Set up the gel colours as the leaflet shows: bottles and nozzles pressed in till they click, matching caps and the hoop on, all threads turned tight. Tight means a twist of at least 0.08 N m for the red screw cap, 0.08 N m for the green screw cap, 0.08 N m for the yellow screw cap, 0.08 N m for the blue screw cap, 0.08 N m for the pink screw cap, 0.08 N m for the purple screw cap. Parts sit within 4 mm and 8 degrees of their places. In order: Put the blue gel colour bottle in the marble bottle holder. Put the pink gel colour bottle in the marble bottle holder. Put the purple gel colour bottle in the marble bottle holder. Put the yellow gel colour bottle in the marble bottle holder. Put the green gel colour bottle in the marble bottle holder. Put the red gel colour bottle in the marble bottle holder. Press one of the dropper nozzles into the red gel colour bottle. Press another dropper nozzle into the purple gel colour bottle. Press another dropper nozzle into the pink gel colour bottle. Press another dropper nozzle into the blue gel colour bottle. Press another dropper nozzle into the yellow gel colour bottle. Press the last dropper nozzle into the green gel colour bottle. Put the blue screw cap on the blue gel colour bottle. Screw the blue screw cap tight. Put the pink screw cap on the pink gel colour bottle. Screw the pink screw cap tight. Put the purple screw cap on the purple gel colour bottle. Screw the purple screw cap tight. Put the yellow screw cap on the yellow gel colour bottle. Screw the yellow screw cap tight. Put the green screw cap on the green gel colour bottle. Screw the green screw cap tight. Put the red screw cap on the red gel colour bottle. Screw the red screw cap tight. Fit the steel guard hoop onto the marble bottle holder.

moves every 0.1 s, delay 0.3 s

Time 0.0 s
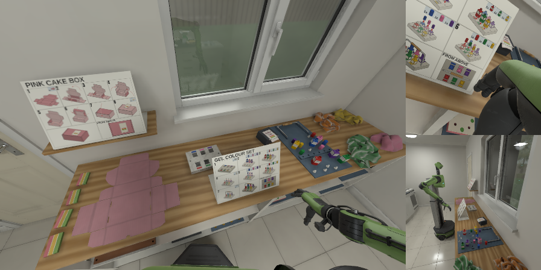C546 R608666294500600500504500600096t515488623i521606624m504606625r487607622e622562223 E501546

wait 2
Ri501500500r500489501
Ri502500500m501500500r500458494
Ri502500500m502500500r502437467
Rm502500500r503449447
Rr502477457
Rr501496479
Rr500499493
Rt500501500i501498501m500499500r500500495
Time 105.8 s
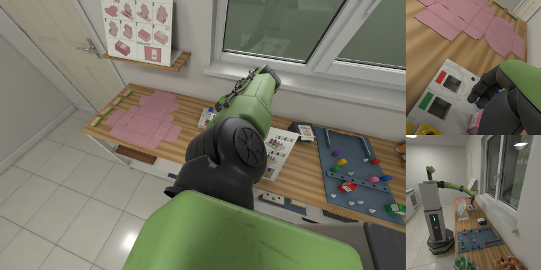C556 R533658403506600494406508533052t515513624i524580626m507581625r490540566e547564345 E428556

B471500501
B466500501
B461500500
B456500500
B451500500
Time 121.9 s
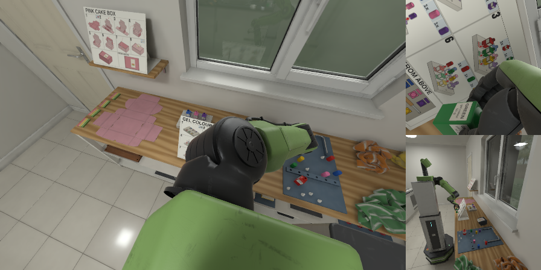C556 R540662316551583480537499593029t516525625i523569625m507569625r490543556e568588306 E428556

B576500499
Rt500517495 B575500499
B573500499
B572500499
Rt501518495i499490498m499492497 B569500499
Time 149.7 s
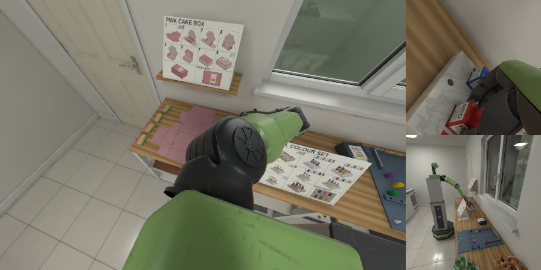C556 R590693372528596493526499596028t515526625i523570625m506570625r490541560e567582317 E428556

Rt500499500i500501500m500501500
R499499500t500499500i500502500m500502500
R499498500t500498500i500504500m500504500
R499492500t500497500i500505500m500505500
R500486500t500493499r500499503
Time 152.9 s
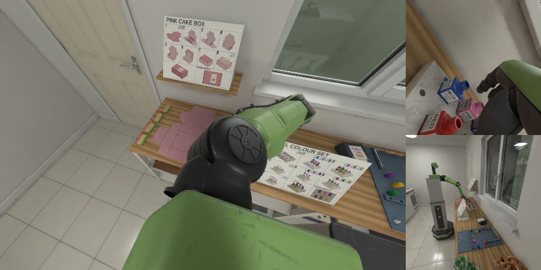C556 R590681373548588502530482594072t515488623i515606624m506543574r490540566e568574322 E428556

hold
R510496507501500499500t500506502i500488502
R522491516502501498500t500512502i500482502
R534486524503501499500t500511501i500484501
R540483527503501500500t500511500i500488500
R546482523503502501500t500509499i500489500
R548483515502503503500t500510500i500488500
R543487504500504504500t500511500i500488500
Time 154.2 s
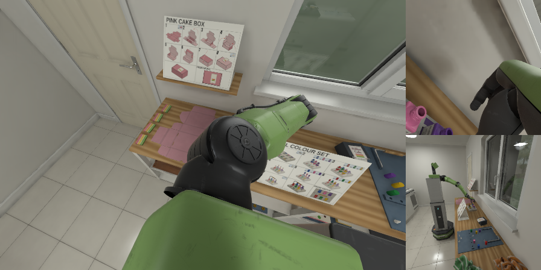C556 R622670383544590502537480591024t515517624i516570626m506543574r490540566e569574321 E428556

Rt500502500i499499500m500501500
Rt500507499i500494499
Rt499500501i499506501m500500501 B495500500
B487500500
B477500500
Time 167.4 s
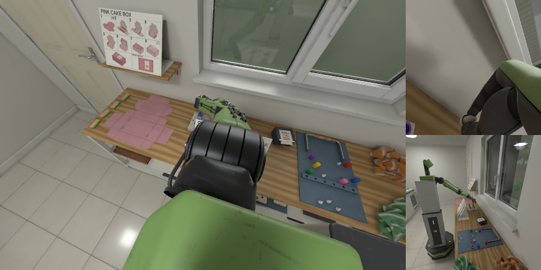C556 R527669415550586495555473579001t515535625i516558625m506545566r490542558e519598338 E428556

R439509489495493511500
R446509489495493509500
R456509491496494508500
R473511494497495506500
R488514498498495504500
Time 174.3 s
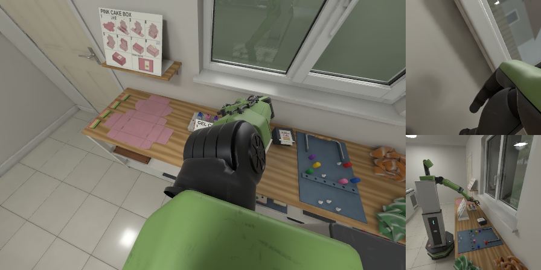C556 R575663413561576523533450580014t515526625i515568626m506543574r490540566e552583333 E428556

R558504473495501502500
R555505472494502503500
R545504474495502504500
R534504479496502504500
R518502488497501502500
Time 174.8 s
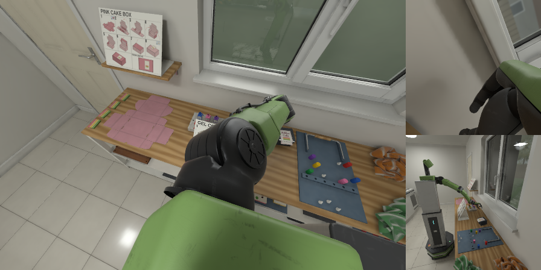C556 R606665400559579517534456583014t515526625i515568626m506543574r490540566e562579326 E428556

R506501495
hold
hold
hold
hold
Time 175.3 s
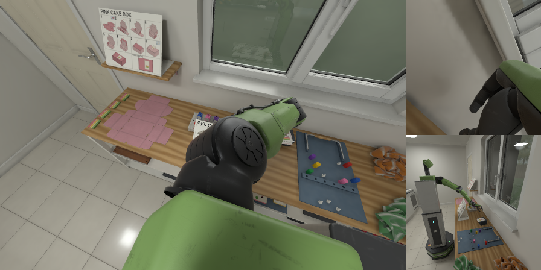C556 R617667393556582512537462585014t515526625i515568626m506543574r490540566e565578323 E428556

B495500500
B483500499
B468500498
B458500498
B458500498
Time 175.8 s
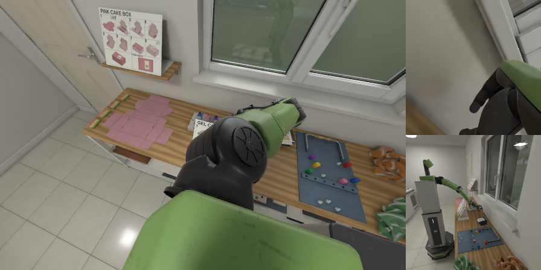C556 R618666392557582512537462585014t515526625i515568626m506543574r490540566e567578323 E428556

R502500499 B469500498
hold
hold
hold
hold
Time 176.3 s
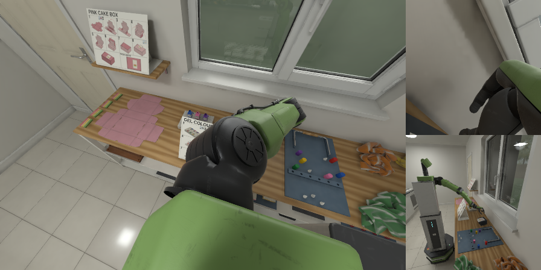C556 R616667393556582512538462585014t515526625i515568626m506543574r490540566e562578324 E428556

hold
hold
hold
hold
hold
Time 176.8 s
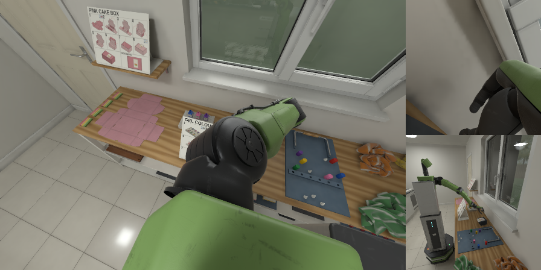C556 R617667393556582512537462585014t515526625i515568626m506543574r490540566e564579324 E428556

hold
R502501497
R508504486499502500500
R515508473498504499500
R522512458497507499500
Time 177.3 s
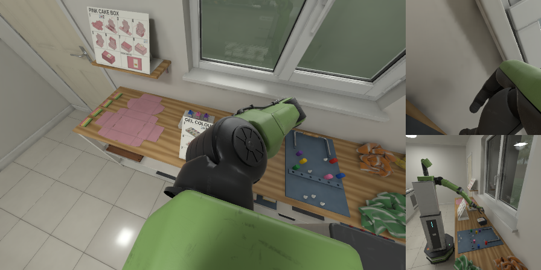C556 R617667392556582512537462585014t515526625i515568626m506543574r490540566e565578323 E428556

R526515448497508499500
R527517442496509500500
R524518440496509500500
R521518439496509501500
R519518438495509501500
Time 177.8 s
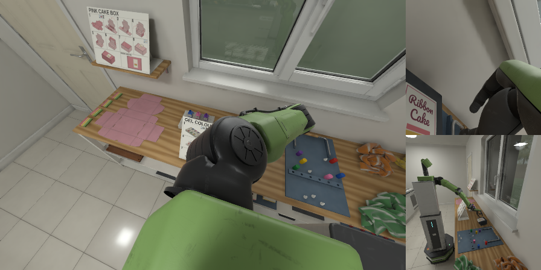C556 R628673371558582501547466582014t515526625i515568626m506543574r490540566e571580315 E428556

R516518437495509502500
R514519436495509502500
R513517435496509502500
R510517435495509502500
R509515435495509502500
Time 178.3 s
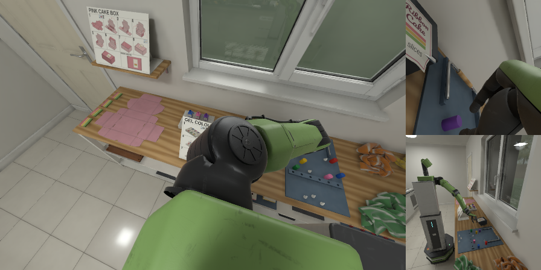C556 R637682338555583485560474576014t515526625i515568626m506543574r490540566e577582300 E428556

R508514434495509502500
R508512434496510502500
R507511435496509502500
R506508443496508502500
R505505452496506502500
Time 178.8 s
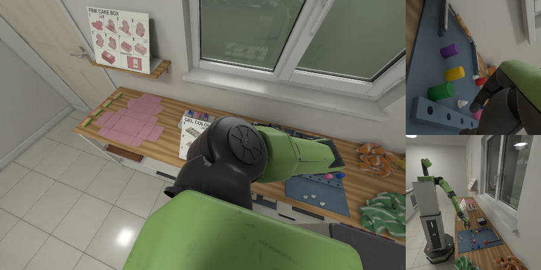C556 R640690304548583470573482566014t515526625i515568626m506543574r490540566e580585285 E428556

R504502464497505501500
R502501475
R501501487499502500500
hold
hold
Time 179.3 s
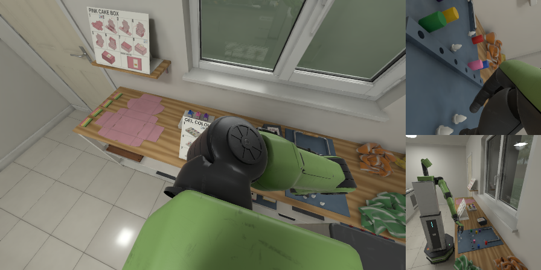C556 R642692282542582461580487559014t515526625i515568626m506543574r490540566e580586275 E428556

hold
hold
hold
R499500500
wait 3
R500503501501500504500
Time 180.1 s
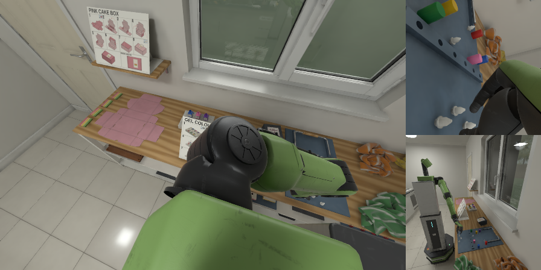C556 R642692281542582460580488559014t515526625i515568626m506543574r490540566e580586274 E428556

R501506501501500507500
R502509501501499510500
R501513500501499512500
R500514500501500508500
R500515500500500504500
R499514501
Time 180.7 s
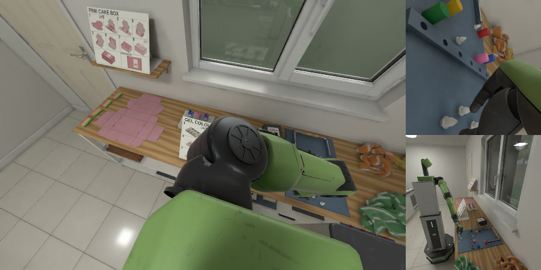C556 R642695281533586462581496559014t515526625i515568626m506543574r490540566e579588274 E428556

R500510501
R500505501
hold
hold
Rt500505500i500494500
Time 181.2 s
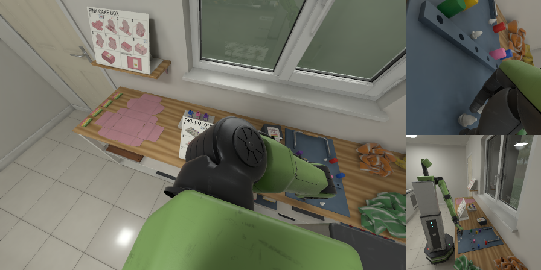C556 R642702281528588462581500559014t515526625i515568626m506543574r490540566e574596275 E428556

Rt500506500i501493500
Rt500506500i501493500
Rt500505500i501493500
Rt499505500i500493500
Rt499505500
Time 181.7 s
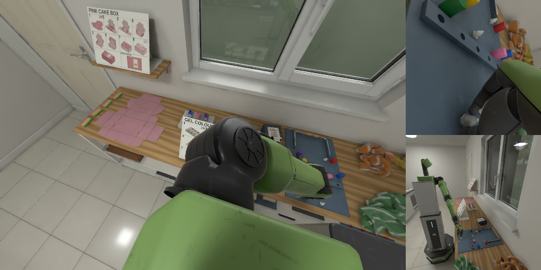C556 R642702281528588462581500559006t515531625i516562626m506543574r490540566e574596275 E428556

Rt500504498i500495498
Rt502508497i502491496m500500498r500500498
Rm500500497r500500497
Rt502510497i502491497m500500497
Ri501491498m500500497r500500497
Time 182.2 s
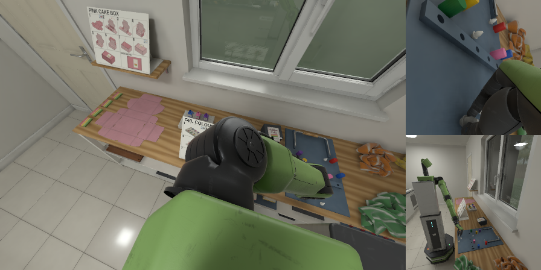C556 R642702281528588462581500559001t515534624i516557626m506544574r490540566e574596275 E428556

Rt501507499i501494499m500500497r500500497
Rm500500497
R500499500i501493498m500500497r500501498
R500494500t501508498
R500487502500499500500t501506498i500494498r500501499
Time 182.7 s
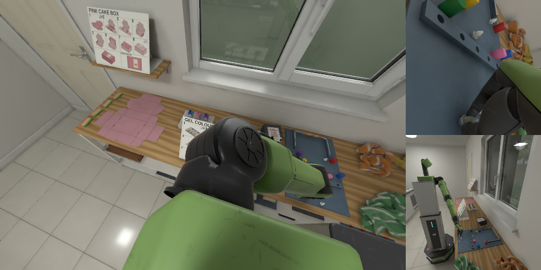C556 R642702281528588462581500559001t515534625i516557626m506544569r490540561e574596275 E428556

R499484513499495500500
R497486527497491501500
R494491545496484505500m500500501r500500501
R491494558495480509500
R488495564495478510500
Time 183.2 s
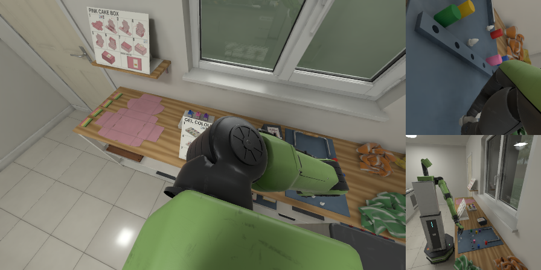C556 R642697287530588463577501564001t515534625i516557626m506544567r490541559e579588277 E428556

R485495564495477510500
R481493563495477509500
R478492562496477508500
R475491561497478508500
R472492560497478507500
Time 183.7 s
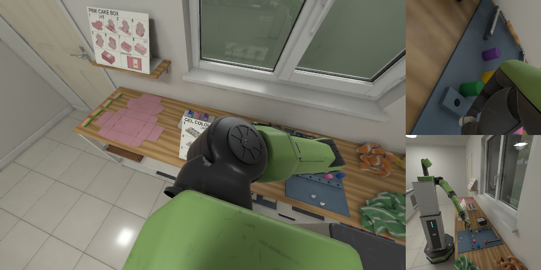C556 R635694318530589466545518587001t515534625i516557626m506544568r490541560e579584292 E428556

R470491558498477506500
R467491556498477506500
R464490554499478505500
R461491552500478505500
R459491550500478504500
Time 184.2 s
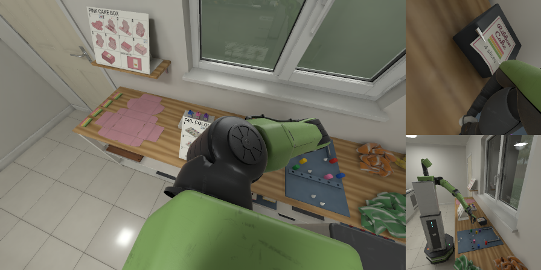C556 R621689348531591474504526596001t515534625i516557626m506544568r490541560e575581307 E428556

R457491548501478504500
R454491545501477504500
R452491543502478503500
R451491541503478503500
R448492539504478503500
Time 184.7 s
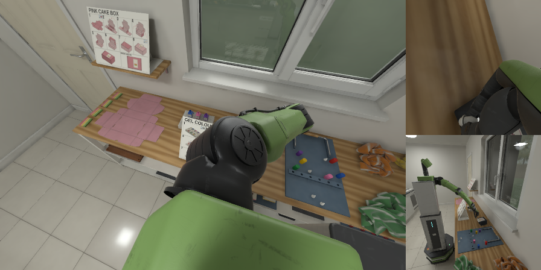C556 R600684375532594487464525590001t515534625i516557626m506544568r490541560e567579320 E428556

R448492536505478503500
R446493533506479503500
R445493531507479502500
R443493529508480502500
R442493527508480503500
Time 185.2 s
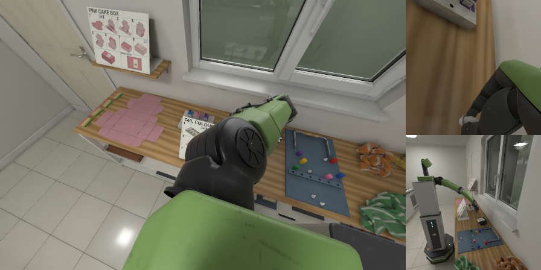C556 R574680396529595506431516570001t515534625i516557626m506544568r490541560e559579329 E428556

R441493524509481503500
R442493522511482503500
R444492519511484502500
R452493514510486502500
R464495510508490502500
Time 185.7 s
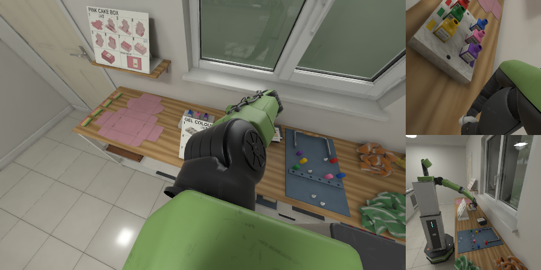C556 R543676411519593530410505544001t515534625i516557626m506544568r490541560e551580336 E428556

R480498506504495502500
R493499502
R500500500500499500500
hold
R500500500500500500500
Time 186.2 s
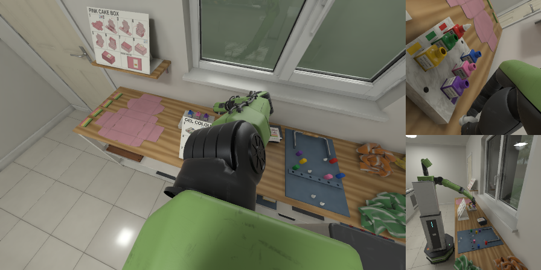C556 R527674416512590543405498530001t515534625i516557626m506544568r490541560e547582337 E428556

B501500500
B510500500
B525500500
B540500499
B548500500
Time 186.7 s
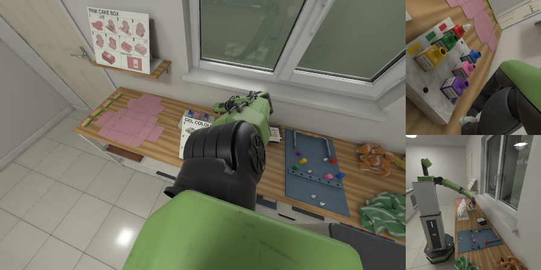C556 R527674416511589543405498530001t515534625i516557626m506544568r490541560e546582337 E428556

B548500500
B539500500
B524500499
hold
hold
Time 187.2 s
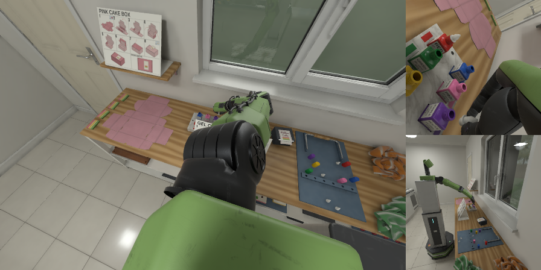C556 R528674416512589543405499530001t515534625i516557626m506544568r490541560e549582336 E428556

hold
hold
hold
R498504502500505499500
R500507502501509499500
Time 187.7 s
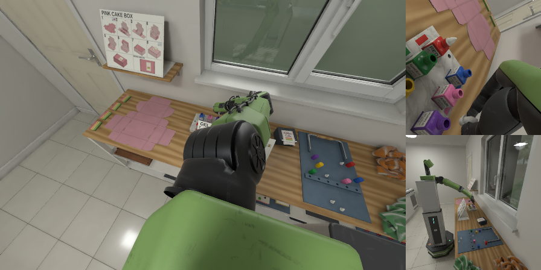C556 R527674416512589543405498530001t515534625i516557626m506544568r490541560e546582337 E428556

R500511501501510500500
R499512500502509501500
R499509500
R499504500
hold
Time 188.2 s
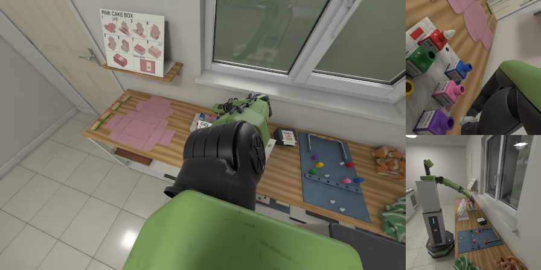C556 R527678417517589542409498542001t515534625i516557626m506544568r490541560e546586336 E428556

hold
R501501500501498500500
R502503499502497501500t501508498i501493498m500500499r500500499
R501505499
R500506499501501500500m500500498r500501498
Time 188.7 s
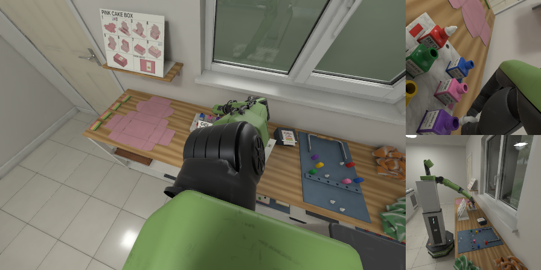C556 R527679417517588543409497542001t515534625i516557626m506544568r490541560e545587335 E428556

R500506499501503500500
R501506499501503500500
R501506498
R501507498500502500500t502509498i502490497m500501499r500500499
R502509498500502500500t503511497i502489496m500501498
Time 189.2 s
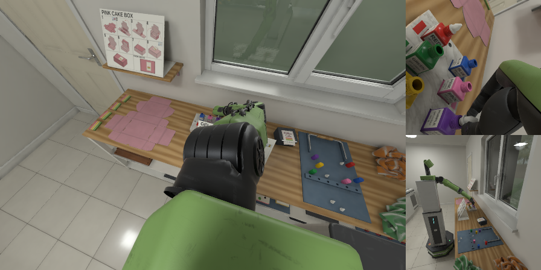C556 R528682417517588545410496543001t515534625i516557626m506544566r490542558e543591334 E428556

R502510497500502500500t504512496i502487495m500501498r500501498
Rt504513496i502486495m500500498
Rt505514495i503484494
R502505498
Rm500500499
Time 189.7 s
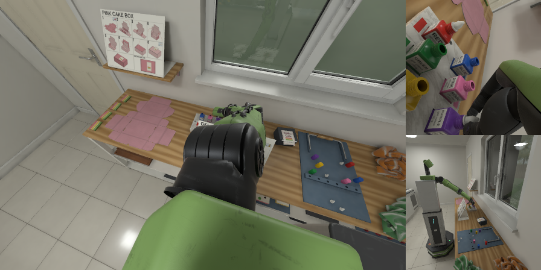C556 R528684417518587546411495545001t513536624i516558626m506545564r490543557e542593333 E428556

R502504498
R501501499499500500500t505514496
R500497500499499500500
R500496500
R500497500500499500500
Rt503511497i501489496r500500499
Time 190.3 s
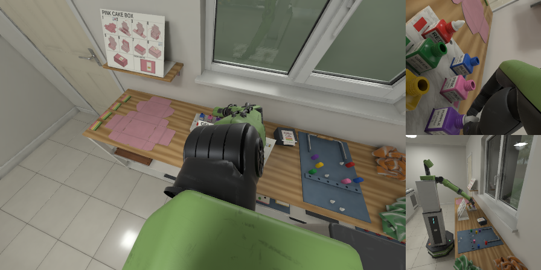C556 R528683417518587545411495545000t514536624i516557626m506545563r490543556e543592333 E428556

Rt503512496i501487496
Rt503514495i502486495
R500498500500500500500t503516494i503485494
Rt502512496i502488496
Rt501504499i500496499
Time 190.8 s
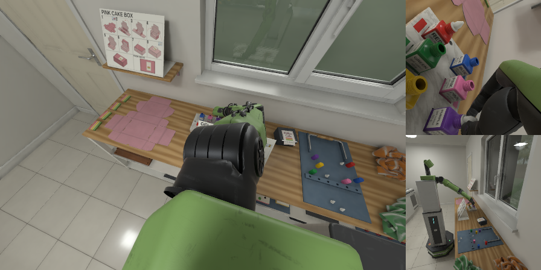C556 R528683416518587545410495544001t516535625i516557626m506545563r490543555e543592333 E428556

Rt500499500i499501500
Rt499498500i499502500
R500498499t499497500i499503500
R500491500499496500500t499496500i499504500
R503483499498491499500i500504500m500499503r500499503
R517481497495493499500t500494499i500508499m500500504r500497506
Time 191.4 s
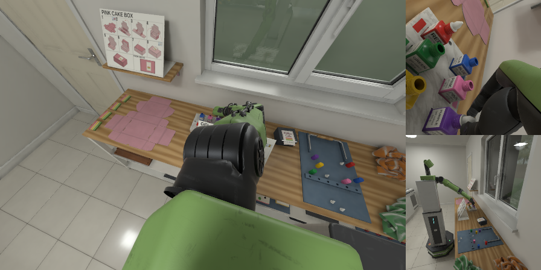C556 R528683417517587545410495544004t516533625i516559626m506545563r490543555e543591333 E428556

R533485494493499499500t500496499m500499508r500498507
R549493492492508498500t500497500r500498506
R558500490492517497500m500501504r500500505
R562504488493522497500m500500502
R562505487495524497500i500499500m500500502
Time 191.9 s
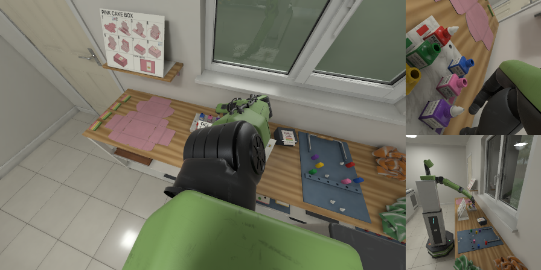C556 R537676415516591539407500538014t515526624i516567625m507544569r490541562e549583336 E428556

R562504485496524496500
R562503483497524496500m500500502
R562502481498525496500
R561501478499525496500
R560500476500524496500
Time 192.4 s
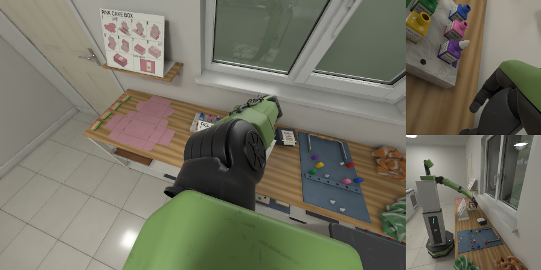C556 R569678407533593519429510570015t515526625i516568625m507544573r490541566e555583331 E428556

R559500474501524497500
R558500471502524497500
R556500467503524496500
R553500464503524496500
R551501461504523496500
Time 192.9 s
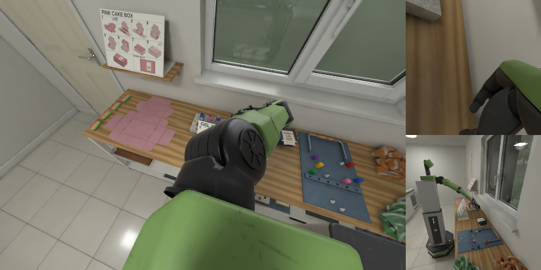C556 R601678394542591502467513593015t515526625i516567625m507544574r490541566e561584324 E428556

R549502457504523496500
R545503454505522496500
R542503450505522495500
R538505447505521496500
R534506444505520496500
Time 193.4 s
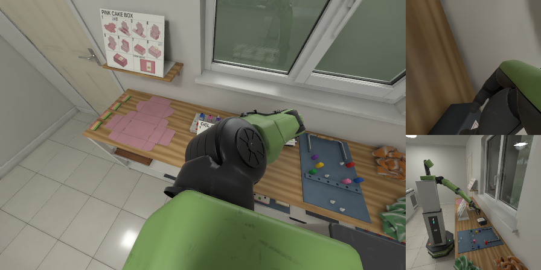C556 R627679373546588489509507599015t515526625i516567625m507544574r490541566e568585314 E428556

R529508442504519496500
R524509440504518496500
R518511438504518496500
R512512436504517496500
R508512435503517496500
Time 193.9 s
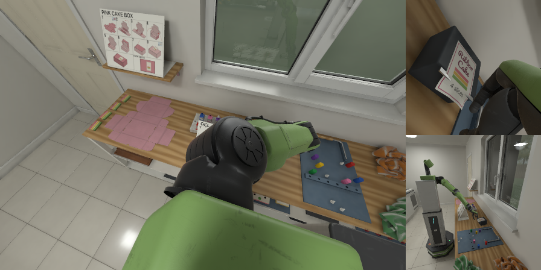C556 R645682345547586480544497590015t515526625i516567625m507544574r490541566e574586301 E428556

R502512435503516497500
R496512435503515498500
R491511437502514498500
R487511440502513498500
R485509450501511499500
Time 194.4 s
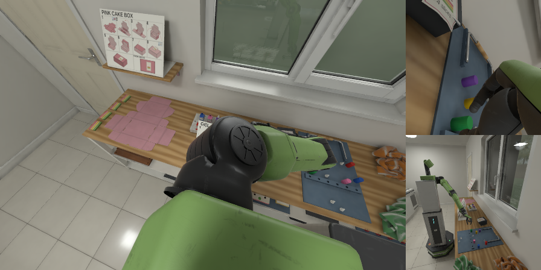C556 R649688312544585471568488572015t515526625i516567625m507544574r490541566e579586287 E428556

R487506461501508499500
R492503478
R497502492500502500500
R500501498
hold
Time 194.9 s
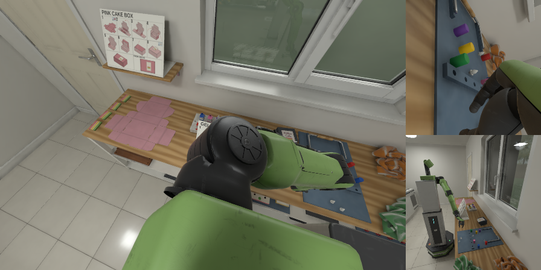C556 R642692287541585466581484557015t515526625i516567625m507544574r490541566e580586277 E428556

B499500500
B491500500
B477500500
B461500500
B449500500
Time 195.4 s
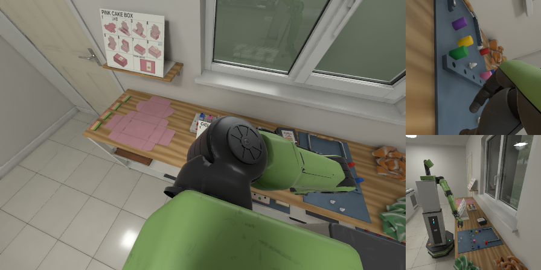C556 R642692286540585465581484557015t515526625i516567625m507544574r490541566e581586276 E428556

B443500500
B443500500
B449500500
B460500500
B475500500
